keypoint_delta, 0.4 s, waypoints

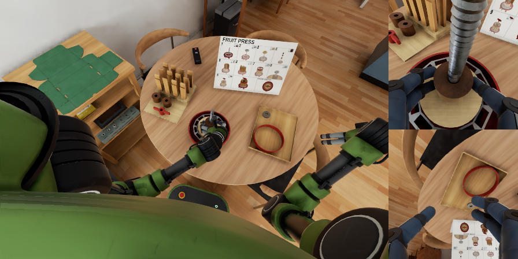R 553 619 252, -3 95 32, -100 0 -9, 55, tips 0 -36 145, 12 36 147, -12 35 147. L 82 757 392, -18 63 75, 97 0 23, 47, tips 0 32 145, 12 -33 147, -12 -32 146. Base. Camera 1619, 0 90 43, 100 0 0

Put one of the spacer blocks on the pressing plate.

R500500500504500501495500500t500499500i500500500m500500500 L503496497511499504482498495t500508500i500493500m500493500 B500500500
